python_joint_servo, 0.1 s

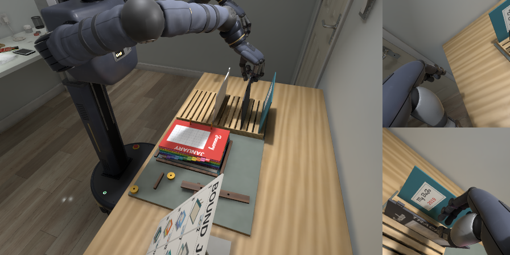R joints 111 10 -110 83 76 -69 81, 621 20 193, 0 -1 -100, 100 -5 0, 7, tips 15 36 124, 24 58 126, 6 58 125, -10 40 66, -21 39 60. L joints 60 62 -30 116 65 -97 37, 514 325 249, 0 0 -100, -100 0 0, 96, tips 15 12 123, 21 -106 124, 4 -106 125, -12 -107 122, -28 -104 102. Torso joints 635. Base. Camera 634 -723 578, -23 72 -65, 96 29 -2
right.servo_j([1.935, 0.169, -1.912, 1.441, 1.319, -1.197, 1.406])
right.gripper.move(0.007)
right.move_thumb(0.015, 0.036, 0.124)
right.move_index(0.024, 0.058, 0.126)
right.move_middle(0.006, 0.058, 0.125)
right.move_ring(-0.010, 0.040, 0.066)
right.move_little(-0.021, 0.039, 0.060)
left.servo_j([1.039, 1.079, -0.527, 2.021, 1.127, -1.691, 0.646])
left.gripper.move(0.096)
left.move_thumb(0.015, 0.012, 0.123)
left.move_index(0.021, -0.106, 0.124)
left.move_middle(0.004, -0.106, 0.125)
left.move_ring(-0.012, -0.107, 0.122)
left.move_little(-0.028, -0.104, 0.102)
torso.move(0.635)
base.move(0.000, 0.000, 0.000)

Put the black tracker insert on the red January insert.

right.servo_j([1.928, 0.163, -1.913, 1.440, 1.308, -1.191, 1.421])
right.move_middle(0.005, 0.057, 0.125)
right.move_little(-0.021, 0.038, 0.060)
